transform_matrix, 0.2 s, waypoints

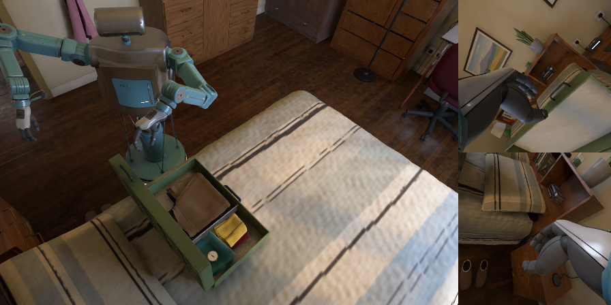R 472 -376 362, -7 0 -100, 100 0 -7, 36, tips 15 21 124, 21 72 125, 4 72 125. L 666 179 562, 40 -11 -91, -65 66 -37, 42, tips 15 -18 124, 21 -75 125, 4 -76 125. Base. Camera 1345 424 1409, -61 6 -79, 1 100 7
right matrix: -0.003 0.998 -0.066 0.472 1.000 0.003 -0.004 -0.376 -0.004 -0.066 -0.998 0.362; gripper: 0.036; thumb: 0.015 0.021 0.124; index: 0.021 0.072 0.125; middle: 0.004 0.072 0.125
left matrix: -0.642 -0.652 0.403 0.666 -0.741 0.663 -0.105 0.179 -0.199 -0.366 -0.909 0.562; gripper: 0.042; thumb: 0.015 -0.018 0.124; index: 0.021 -0.075 0.125; middle: 0.004 -0.076 0.125
base: 0.000 0.000 0.000

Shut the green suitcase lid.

right gripper: 0.037; thumb: 0.015 0.020 0.125; middle: 0.005 0.072 0.125
left matrix: -0.651 -0.644 0.402 0.681 -0.731 0.675 -0.103 0.159 -0.205 -0.361 -0.910 0.555
